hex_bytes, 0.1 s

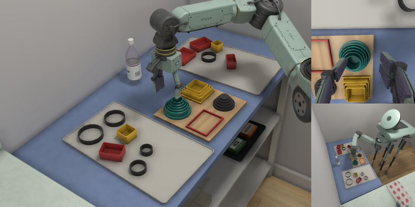R -4 782 1051, 1 100 0, -76 0 65, 67. Base. Camera 883, -4 62 78, 100 6 0

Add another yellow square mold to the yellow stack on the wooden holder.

9238248087E97F480F709800800800
